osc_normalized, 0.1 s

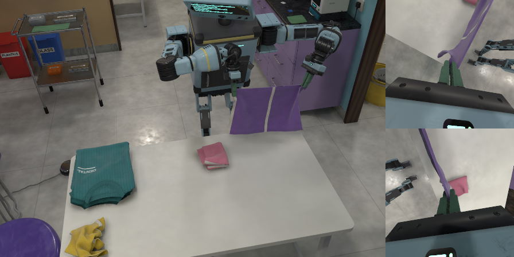R 396 -29 1104, 27 0 -96, 96 -2 27, 3. L 398 331 1099, 21 -42 -88, -96 -28 -10, 5. Base. Camera 1839 -432 2172, -75 10 -65, 17 98 -5

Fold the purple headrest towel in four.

[-0.016, -0.002, -0.020, 0.001, 0.010, 0.004, 0.94, -0.016, 0.001, -0.019, -0.058, 0.023, 0.025, 0.88, 0.000, 0.000, 0.000]
